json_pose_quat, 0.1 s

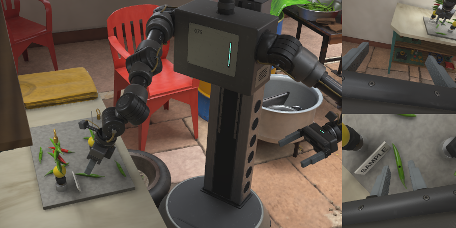R 689 -117 56, 18 -38 -91, -90 -43 0, 34. L 396 459 197, 80 -52 -30, -55 -83 -5, 110. Camera 1588 829 1040, -70 -49 -52, -58 81 2
{"right": {"position": [0.689, -0.117, 0.056], "rotation": [0.117, 0.825, -0.522, 0.180], "gripper": 0.034}, "left": {"position": [0.396, 0.459, 0.197], "rotation": [0.154, 0.767, -0.245, 0.573], "gripper": 0.110}}

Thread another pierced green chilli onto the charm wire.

{"right": {"position": [0.690, -0.120, 0.042], "rotation": [0.117, 0.826, -0.522, 0.179]}}
